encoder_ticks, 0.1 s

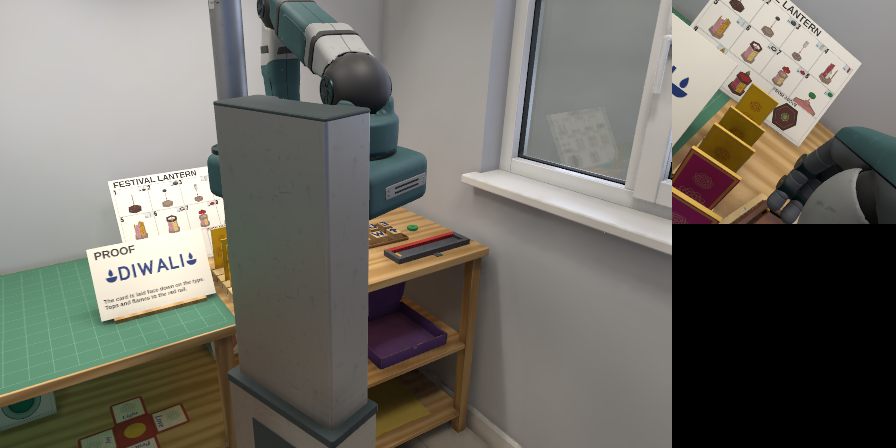R joints -69 61 124 -45 5, 207 423 192, -3 7 -100, 43 90 5, 19, tips 15 30 124, 21 64 125, 4 64 126. Torso joints 936. Base. Camera -622 -568 729, 69 62 -37, 67 -75 -1
1269,2745,3456,1537,2104,19,15,30,124,21,64,125,4,64,126,936,0,0,2048

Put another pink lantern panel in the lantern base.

1215,2749,3477,1515,2240,19,15,30,124,21,64,125,4,64,126,936,0,0,2048
